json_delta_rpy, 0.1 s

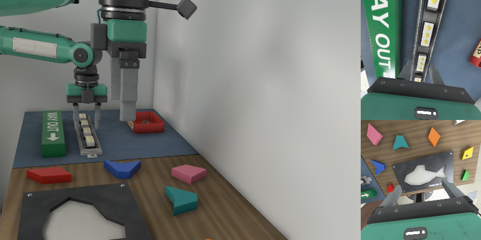R 521 -137 243, 0 0 -100, 0 -100 0, 110. L 493 354 46, 0 0 -100, 100 4 0, 46. Base. Camera 444 -649 374, 31 91 -29, 95 -30 7

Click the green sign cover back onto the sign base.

{"right": {"position": {"x": 0.0, "y": -0.4, "z": -0.1}}, "left": {"position": {"x": -15.7, "y": 5.2, "z": 6.6}, "grip": 0.52}}
